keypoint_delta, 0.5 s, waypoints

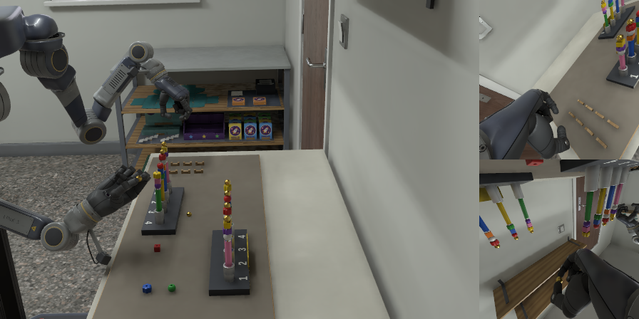R -230 488 1066, 60 -73 -33, 51 3 86, 2, tips 18 34 106, 18 57 108, 7 44 67, -10 42 60, -22 40 54. L -213 543 1593, 0 100 0, -93 0 37, 14, tips 17 -27 107, 17 -67 107, 7 -43 74, -10 -40 66, -22 -39 60. Base. Camera 1462, -1 39 92, 100 3 0

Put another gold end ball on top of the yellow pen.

R547504486412438591410443581t500501499i500496498m500500499l501500499 L500500500496500502504500498t500500500m500500500r500500500l500500500 B500500500
